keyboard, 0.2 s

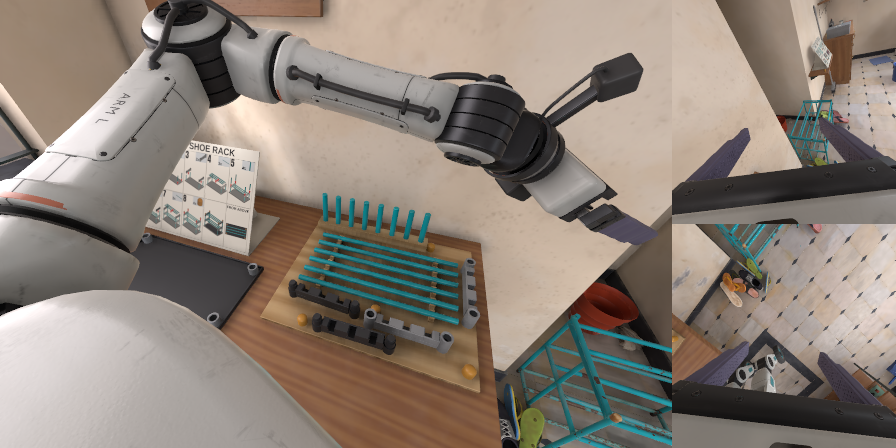R 470 307 -179, 0 100 0, 26 0 -97, 128. L 359 201 303, 88 44 20, 13 20 -97, 128. Base. Head 40 40. Camera 573, 0 64 77, 100 0 0

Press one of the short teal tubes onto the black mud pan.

L> a30 f33 w52 k9 q15 j5
